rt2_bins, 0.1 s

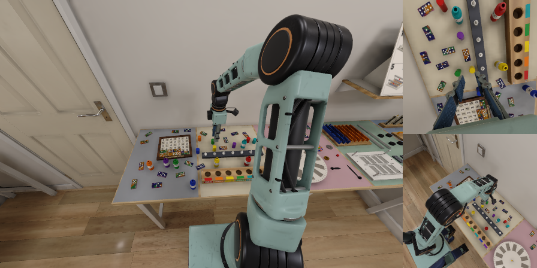R 516 25 965, -1 1 -100, -100 -9 1, 32. Base. Head -3 45. Camera 1 131 1500, 71 -4 -71, -5 -100 0

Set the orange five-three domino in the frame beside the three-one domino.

0 129 115 123 128 128 128 197 128 128 128 128 128
